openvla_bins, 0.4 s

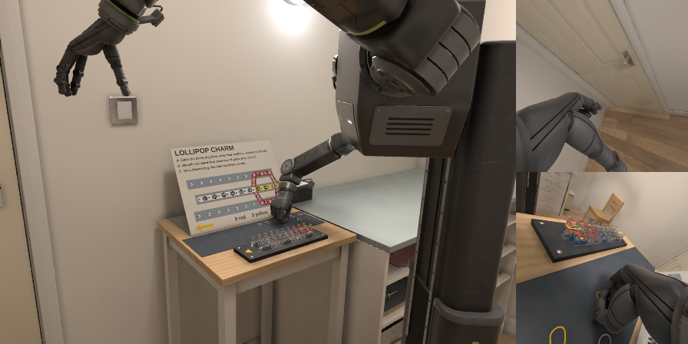R 95 185 1254, 5 98 19, -54 19 -82, 0, tips 15 33 90, 16 44 91, 5 36 61, -8 34 54, -18 33 49. L -281 -144 620, -1 97 23, 100 3 -7, 81, tips 13 10 103, 18 -89 104, 3 -89 105, -11 -90 102, -24 -88 86. Base. Camera 466, 1 -97 -23

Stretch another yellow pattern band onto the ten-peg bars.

128 125 127 128 128 128 1 128 130 127 129 125 127 128 128 125 128 128 126 129 128 127 128 128 128 128 128 128 255 128 128 128 128 128 128 128 128 128 128 128 128 128 128 128 128 128 128
